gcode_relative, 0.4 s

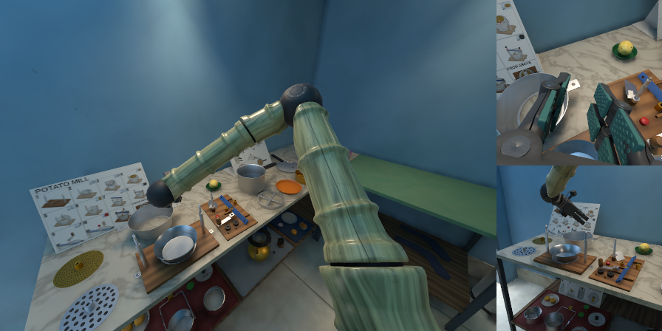R 811 -71 232, 80 -16 -58, -39 -88 -28, 36. Camera 129 -47 673, 77 -46 -45, -51 -86 0

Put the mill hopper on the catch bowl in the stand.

G91 G1 X52.1 Y17.0 Z-80.5 A-2.0 B-0.9 C-0.1 S35.5
